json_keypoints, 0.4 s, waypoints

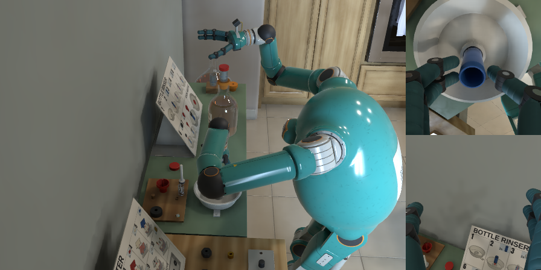R 521 -137 491, 83 55 -7, 55 -82 16, 126, tips 0 -75 146, 12 74 147, -12 74 147. L 393 127 85, 0 0 -100, -49 -87 0, 35, tips 0 26 146, 12 -25 146, -12 -25 147. Base. Camera -11 1469 1269, 27 -77 -57, -95 -32 -1
{"right": {"points": [421.6, -202.6, 500.2, 480.9, -76.9, 479.9, 561.9, -196.2, 503.1], "thumb": [0.0, -74.9, 145.6], "index": [11.5, 73.6, 146.7], "middle": [-11.5, 73.6, 146.7]}, "left": {"points": [392.2, 126.2, 204.7, 379.3, 102.8, 84.5, 406.2, 150.2, 84.8], "thumb": [0.0, 26.3, 145.8], "index": [11.5, -25.3, 146.3], "middle": [-11.5, -25.3, 146.6]}, "base": [0.0, 0.0, 0.000]}

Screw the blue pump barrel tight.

{"right": {"points": [421.4, -202.6, 499.4, 481.2, -77.0, 479.6, 561.8, -196.7, 502.5]}, "left": {"points": [392.9, 126.0, 204.2, 402.7, 101.4, 84.1, 382.9, 151.8, 84.4], "thumb": [0.0, 26.4, 145.8], "index": [11.5, -24.9, 146.3], "middle": [-11.5, -24.7, 146.5]}, "base": [-0.3, 0.3, 0.000]}
